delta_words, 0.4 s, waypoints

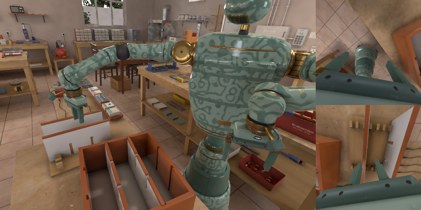R -356 426 675, -1 100 -1, -80 0 60, 38. L 287 375 384, 0 100 0, -96 0 29, 110. Base. Camera 616, 2 45 89, 100 -4 0

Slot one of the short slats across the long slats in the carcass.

R left 68 down 7 away 79 cw 18 L right 0 B500500500
